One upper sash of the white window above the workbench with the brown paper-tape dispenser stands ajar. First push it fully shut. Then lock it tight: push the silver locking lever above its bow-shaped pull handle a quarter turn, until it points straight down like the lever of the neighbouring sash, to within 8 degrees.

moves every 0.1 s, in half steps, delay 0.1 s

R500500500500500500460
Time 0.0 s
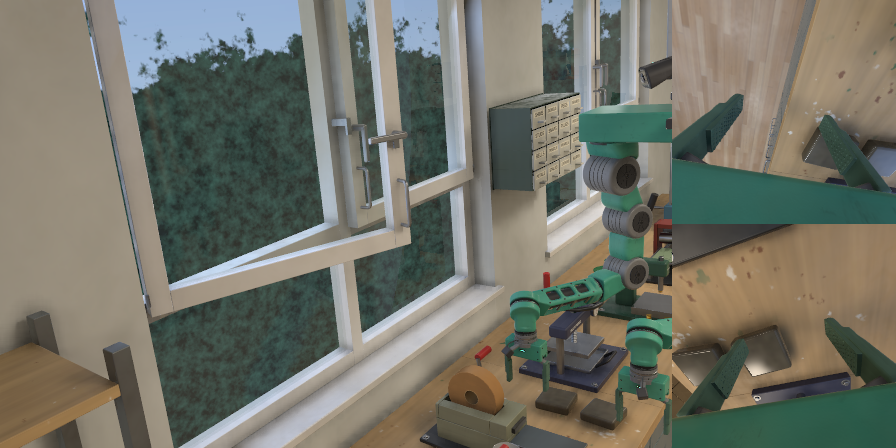C515 R617757681500600500425500566104e705687715 L674757617500600500425500566104e767687630

R500486500501500502460
R499462498504500507460
R499430498509498511500
R497404499513498513500
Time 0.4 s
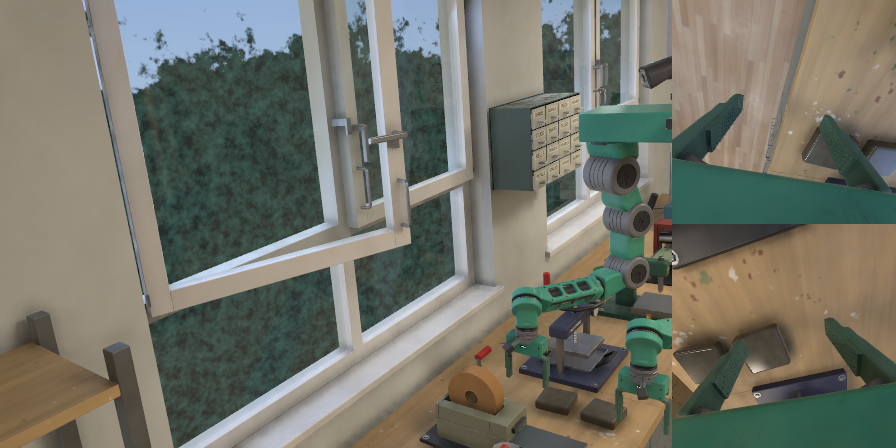C515 R617752681497600502425496566104e706686716 L674757617500600500425500566104e767687630

R493386500515498516460
R488380500516498518460
R487380501517496520460
R481380500516496521460
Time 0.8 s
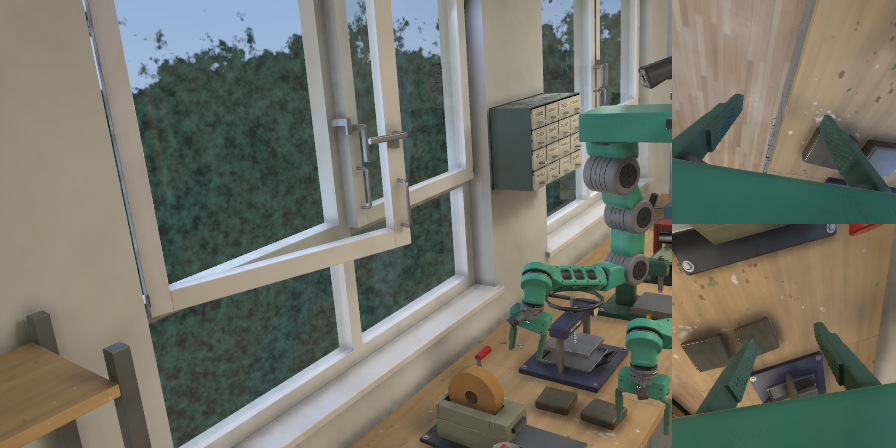C515 R616729681485598512425481564071e707685718 L674757617500600500425500566104e767687630

R476380499516496521460
R472380497514498522460
R468382494514498522460
R466382491515498524461
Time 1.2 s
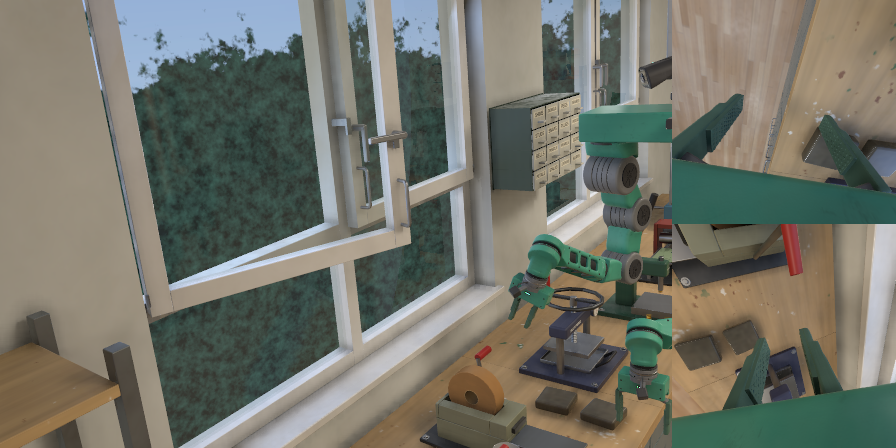C515 R611704680469593521428463559035e702683717 L674757617500600500425500566104e767687630

R462382489515498524500
R461384487514498522500
R458384486514496522500
R457384485512496523500
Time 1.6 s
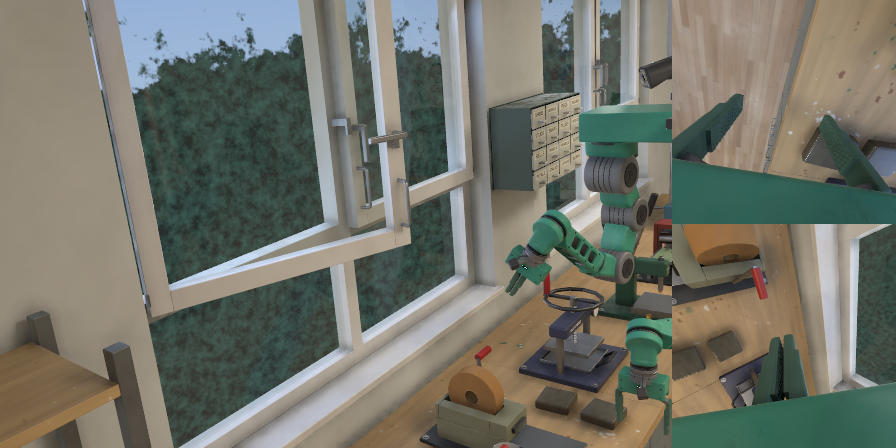C515 R603680678455584529435446553000e693680711 L674757617500600500425500566104e768687630

R457384485512498523500
R459384484514498522500
R459384484514498522500
R460382485514498522500
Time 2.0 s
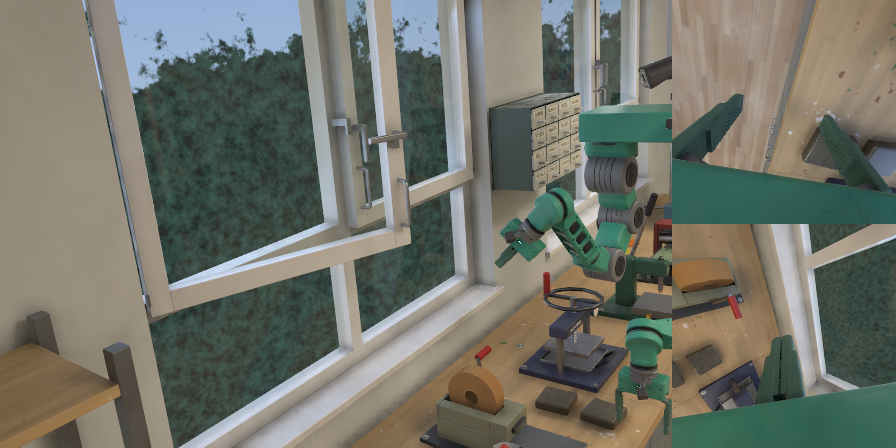C515 R596660675443575535442434547000e683674702 L674757617500600500425500566104e768687630

R458382486516500521500e456458450 Le500502500
R460382485516500521500
R460380485516500521500
R461380487516500521500
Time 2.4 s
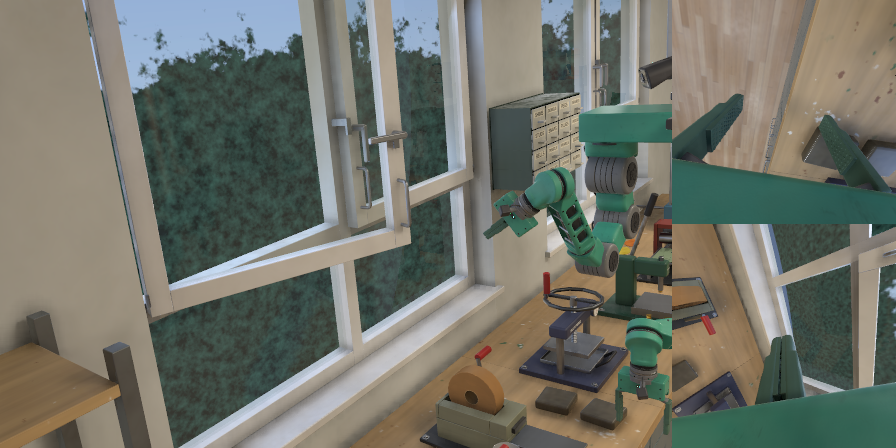C515 R586633672432560543454420538000e674666692 L674757617500600500425500566104e767687630

R463380486517500520500
R463382486517500520500
R463382486515500519500
R460382485515500519500
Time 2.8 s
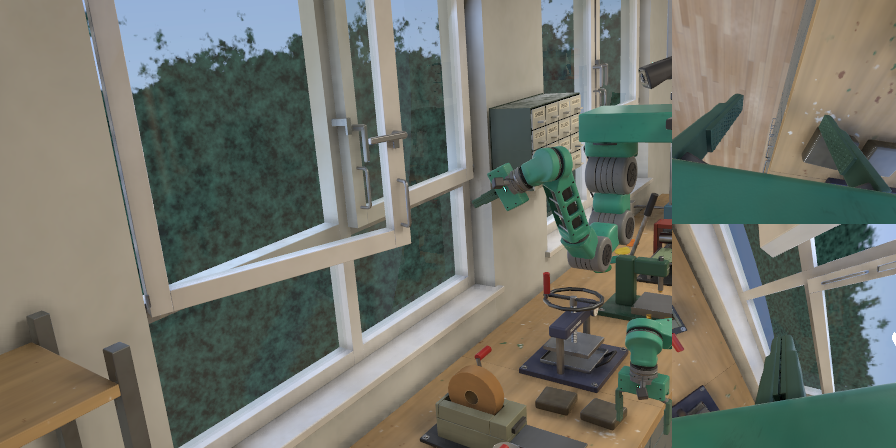C515 R579611670426547549463412530000e665657681 L674757617500600500425500566104e768687630

R460380485516500521500
R459382484516500521500
R460384483515500519500
R460382483515500519500
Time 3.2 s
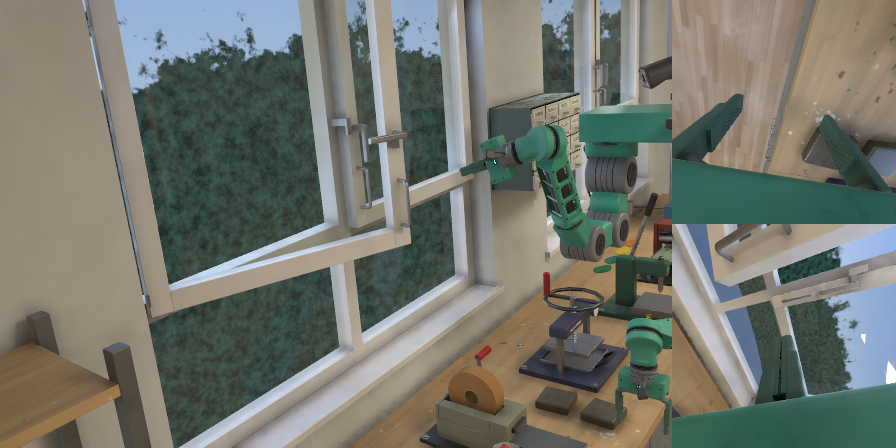C515 R570584666421530554477405519000e657645672 L674757617500600500425500566104e768687630

R460382483515500519500
R460384483515498519500
R459384481515498519500
R459382481516498518500
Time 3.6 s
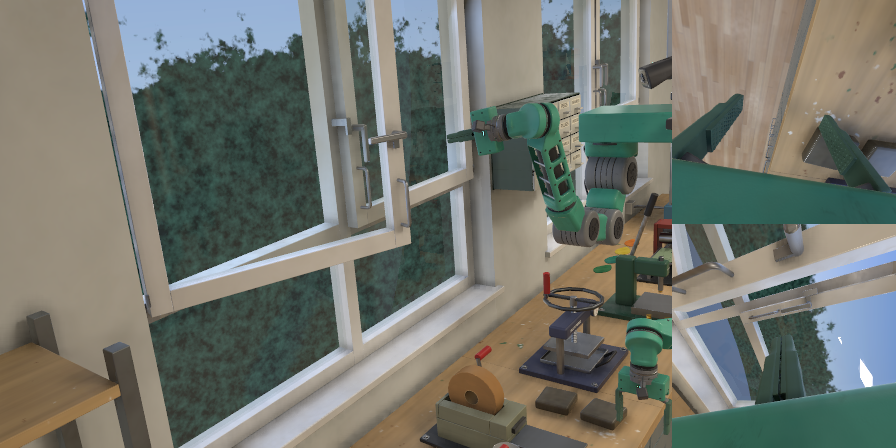C515 R563560663419515557489401510000e650632665 L674757617500600500425500566104e768687630

R465398482514498517500
R473422487511498514500e487452494 Le498500501
R482454490508498509500
hold
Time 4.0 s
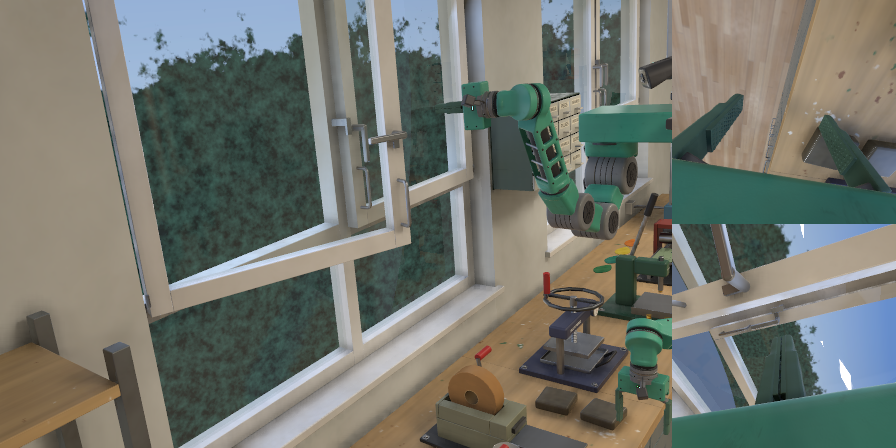C515 R556540660418502557499400501000e645619662 L674757617500600500425500566104e768687630

hold
R499502498
hold
B500499502
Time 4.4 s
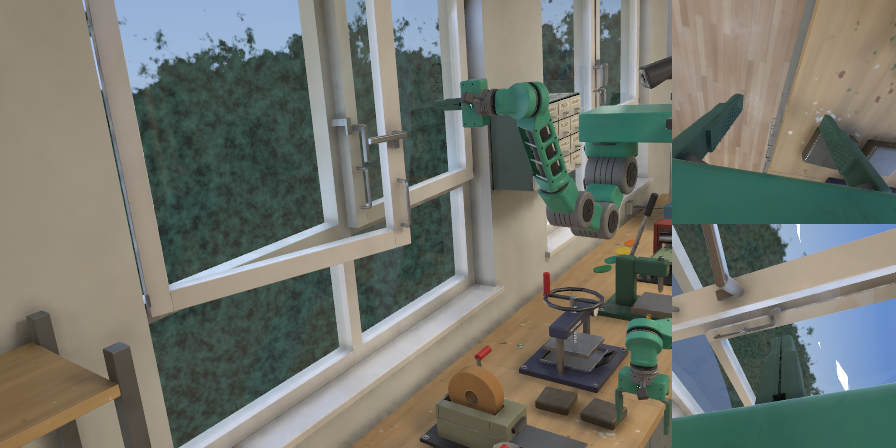C515 R556539660418500557500400500000e645618662 L674757617500600500425500566104e768687630

B499492513
B498480529
B497470543
B497467547
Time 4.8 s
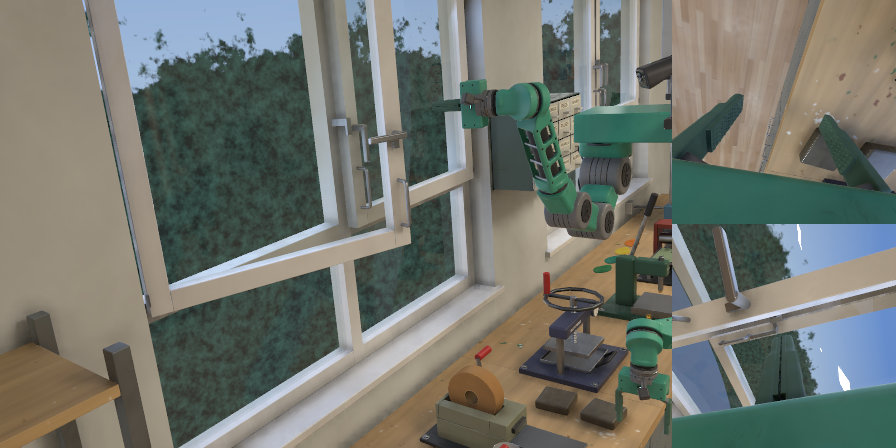C515 R553539653415500552500400500000e643618661 L674757617500600500422500562104e767687634

B497473540
R500500500 B499485523
hold
hold
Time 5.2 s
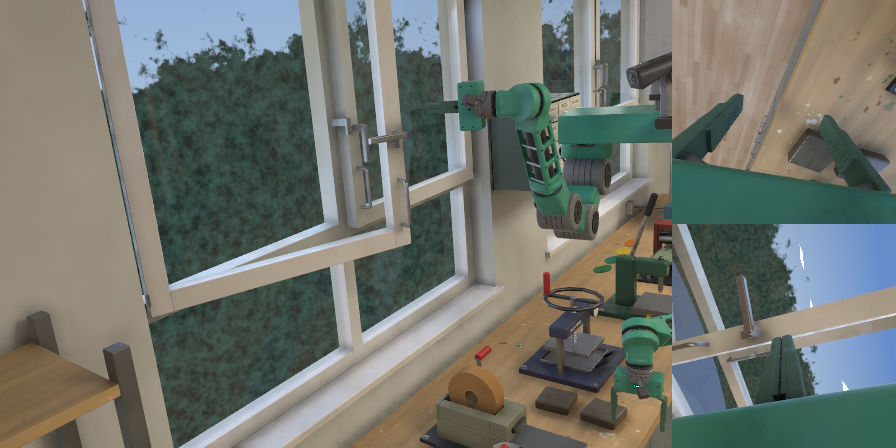C515 R549539643410500544500400500000e637618658 L672757619500600500416500554104e763687646

hold
hold
hold
R485500507
R470500512
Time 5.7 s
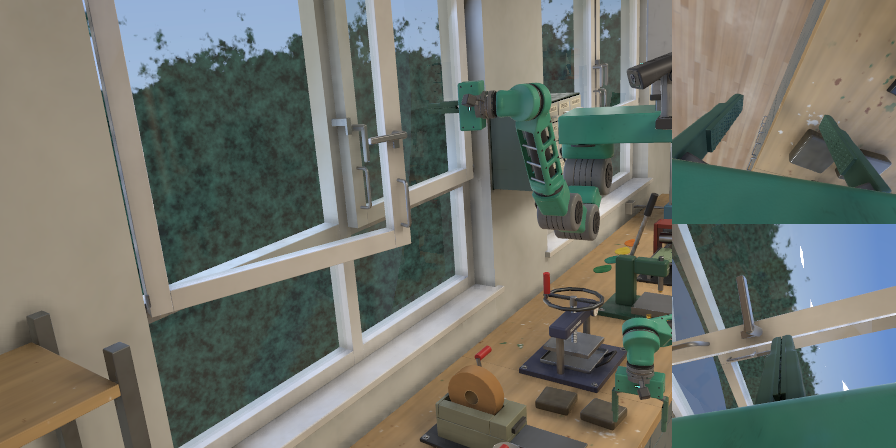C515 R549539643410500544500400500000e637618658 L672757618500600500416500554104e763687645

R455500522500502500500
R448502526
R443502534
R444500538
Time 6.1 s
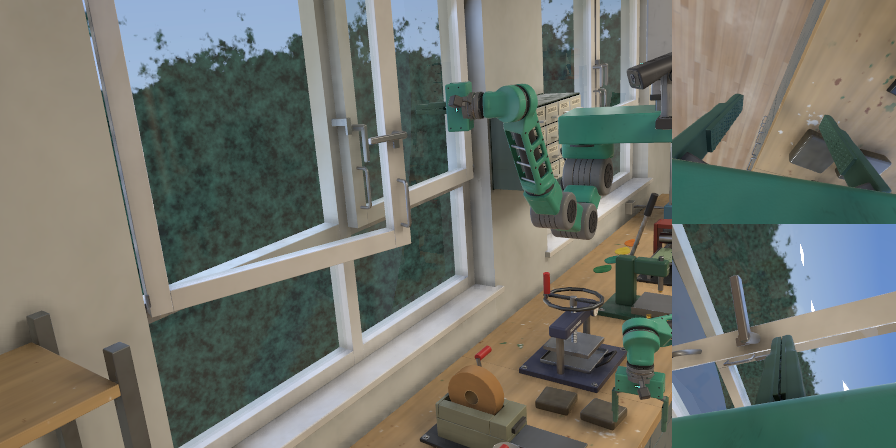C515 R542539646410500545500400500000e633617661 L672757618500600500416500554104e763687645

R449500539500500500500
R460500537
R473500532
R481500529
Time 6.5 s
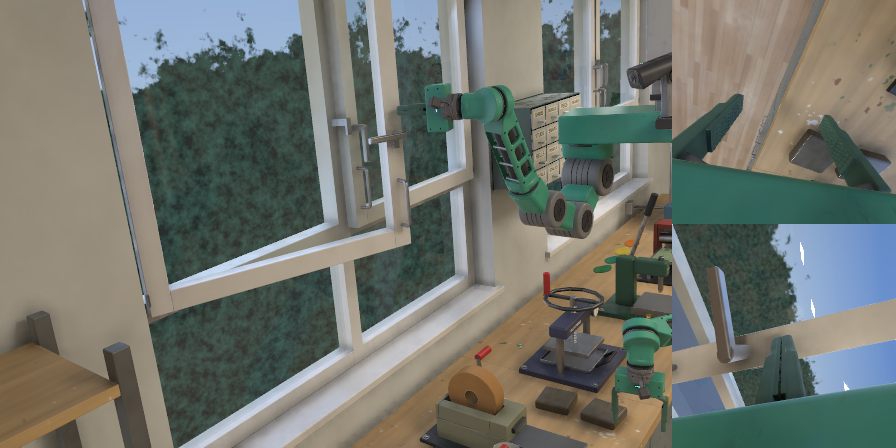C515 R531539655411500545500400500000e627616665 L672757618500600500416500554104e763687645

R482500528
R483500532
R478500540
R472500549
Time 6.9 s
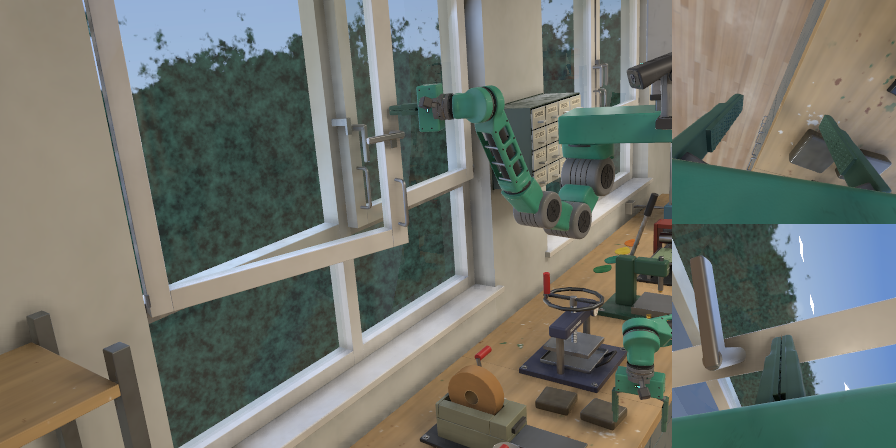C515 R527539661411500545500400500000e624617668 L672757618500600500416500554104e763687645

R463500561
R455500571
R449500576
R445500578
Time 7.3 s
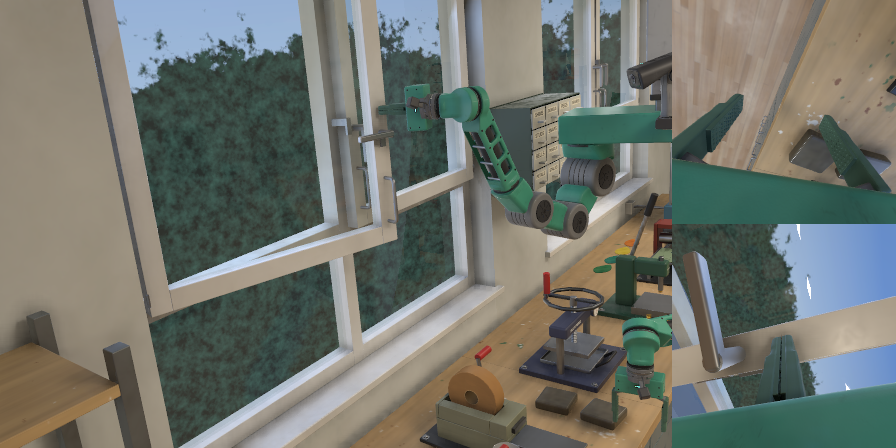C515 R521539670411500545500400500000e620618674 L672757618500600500416500554104e763687645

R444500576
R444500572
R448500564
R450500556
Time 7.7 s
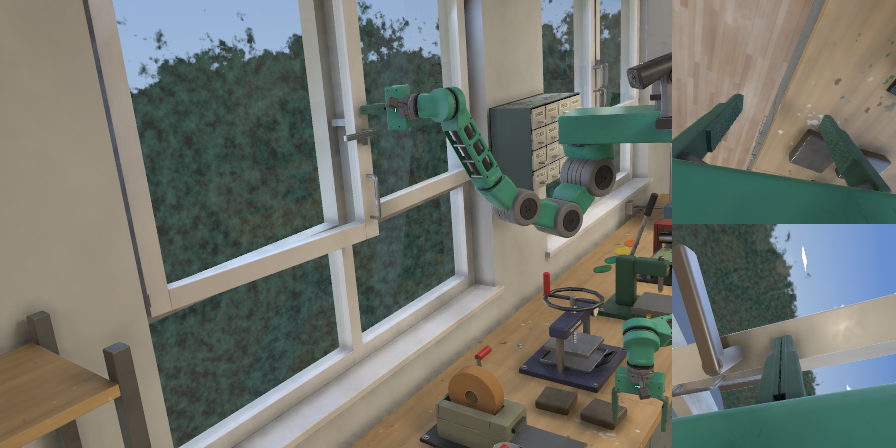C515 R509539687411500545500400500000e614617683 L672757618500600500416500554104e763687645

R456498547
R460500542
R466500536
R469502529
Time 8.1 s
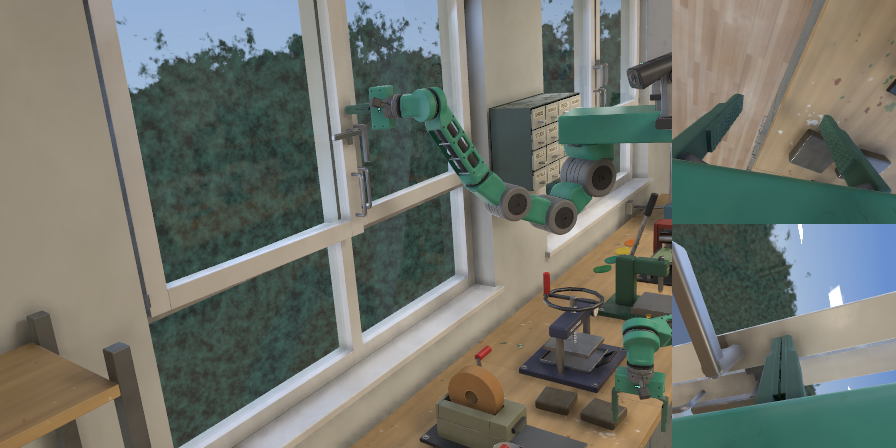C515 R499539698411500545500400500000e610614689 L672757618500600500416500554104e763687645

R475500523
R478500521
R484500515
R488500510
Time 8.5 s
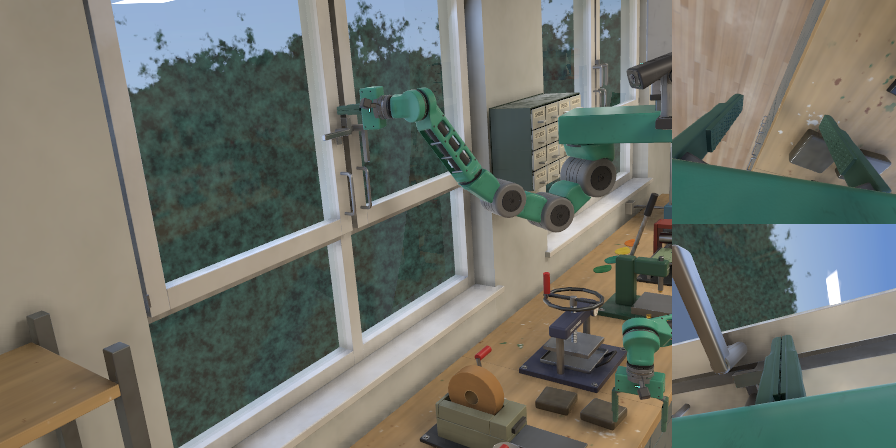C515 R494539703411500545500400500000e607613692 L672757618500600500416500554104e763687645

hold
hold
hold
R501500483
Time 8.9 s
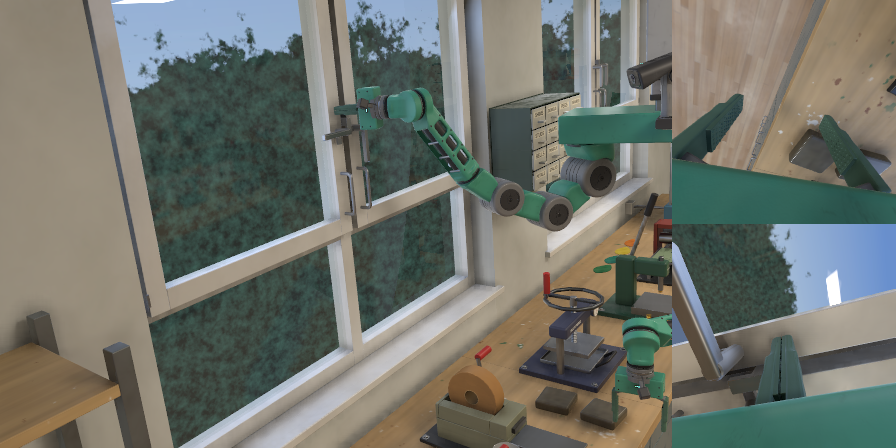C515 R492539704411500545500400500000e607612693 L672757618500600500416500554104e763687645

R499502465
R482510445
R462520437
R449536438
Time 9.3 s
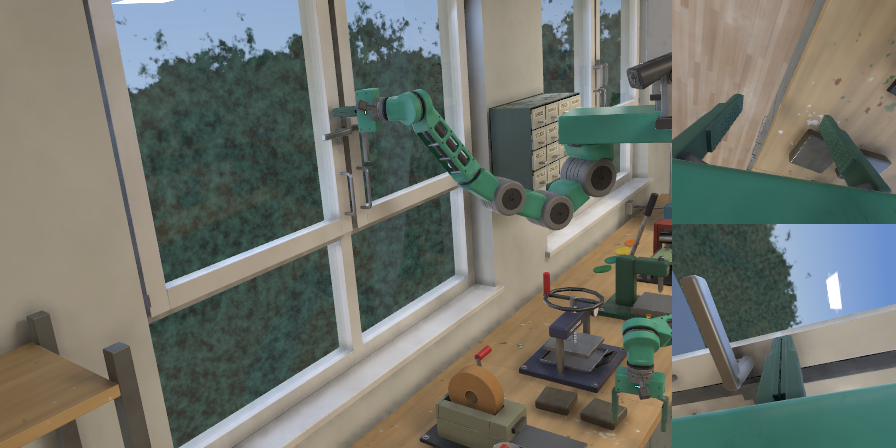C515 R490541697411500545500400500000e607611690 L672757618500600500416500554104e763687645

R448546445
R463556464
R485552484
R498556497
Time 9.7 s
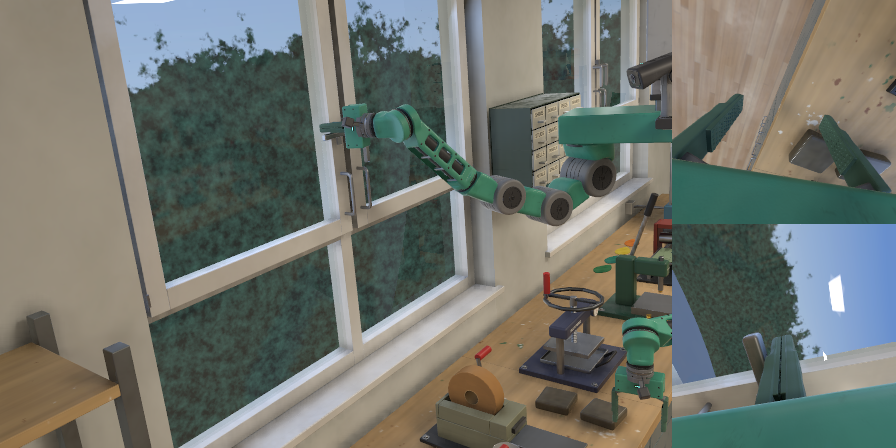C515 R481550687411500545500400500000e606609686 L672757618500600500416500554104e763687645

R501562502
R505564508
R512562516
R520558523e520558516
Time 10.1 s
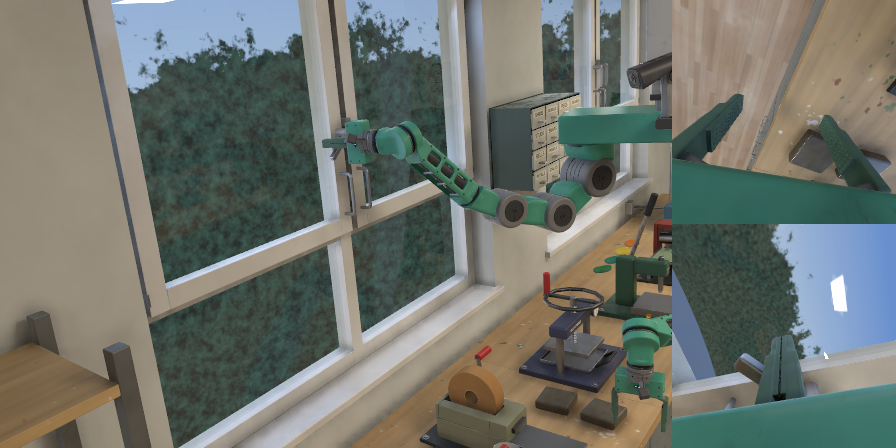C515 R482559688411500545500400500000e607619686 L672757618500600500416500554104e763687645

R524550530
R526538533
R525530532
R523518528
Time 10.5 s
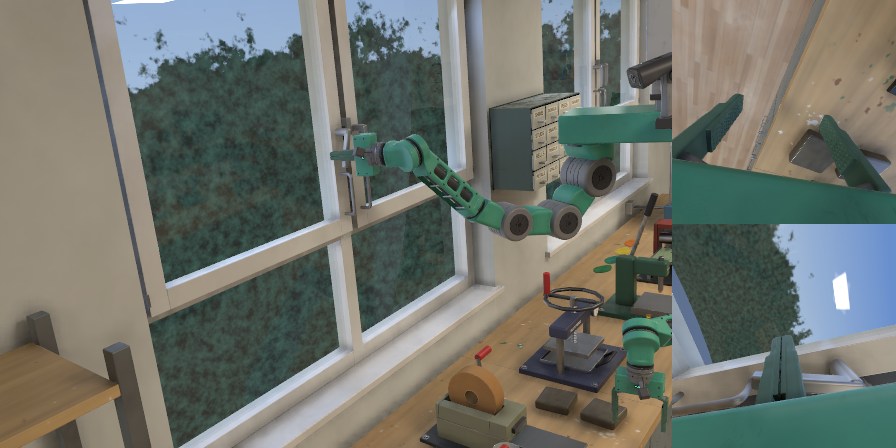C515 R487570693410500545500400500000e611630689 L672757618500600500416500554104e763687645

R518512524
R510506515
R504502507
hold
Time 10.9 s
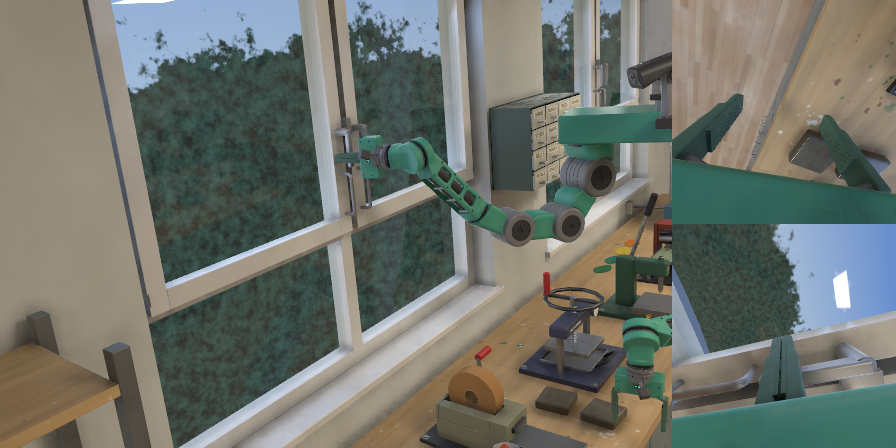C515 R489572696410500545500400500000e613635691 L672757618500600500416500554104e763687645

hold
R510502494
R519502481500500500540
R535500466500500500540
R547500455500500500540
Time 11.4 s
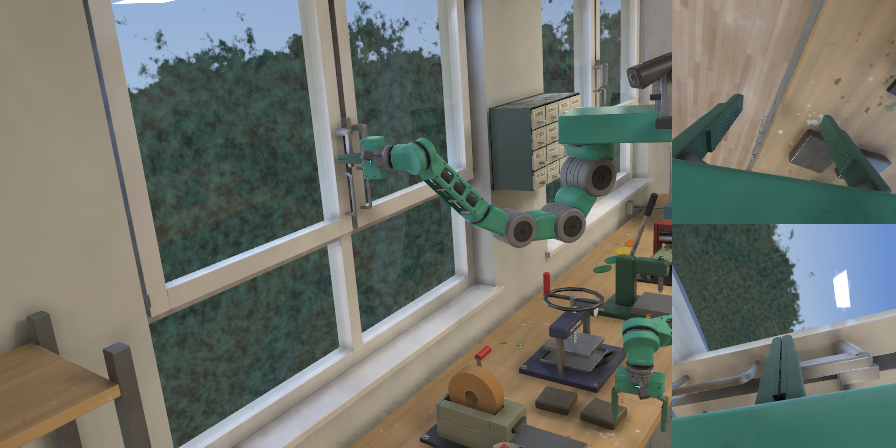C515 R492572694411500545500400500000e614635691 L672757619500600500416500555104e763687645

R569504451500500500540
R586508452500500500540
R595512456500500500540
R597512459500500500540
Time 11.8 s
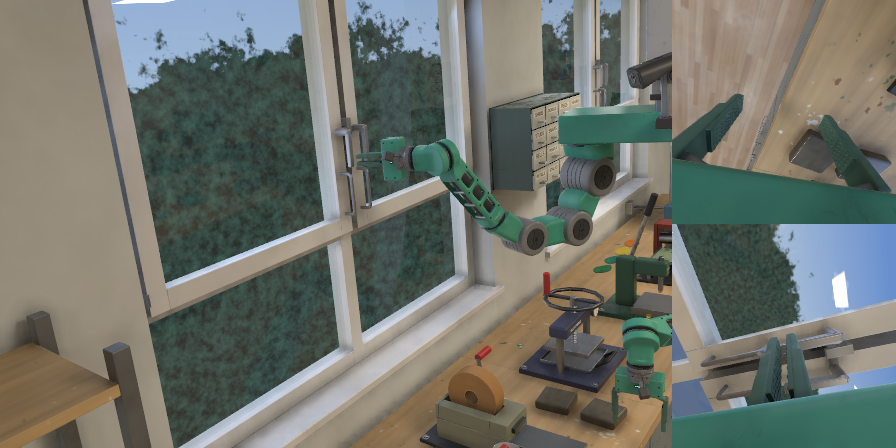C515 R507573685410500545500400500013e620641686 L672757618500600500416500554104e763687645

R599514465500502500540
R599516470500502500540
R602518473500502500540
R598518475500500500540
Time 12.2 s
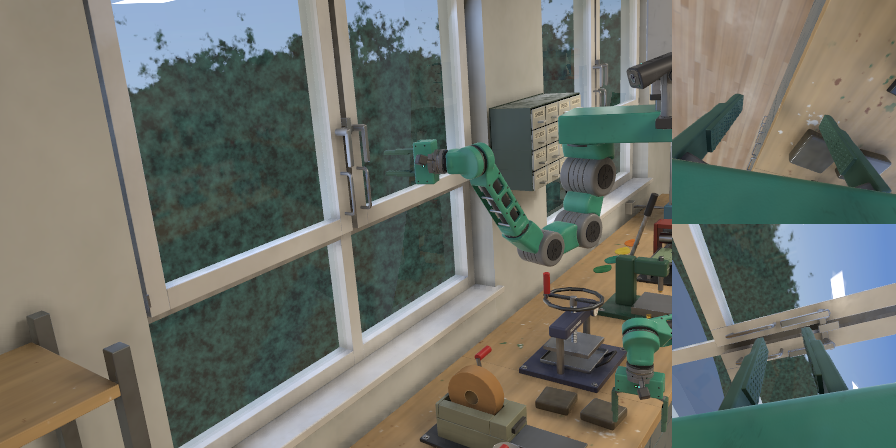C515 R527576677410500545500400500049e631649683 L672757618500600500416500554104e763687645

R581516482500500500540
R559512488500502500540
R532506494500502500532
hold
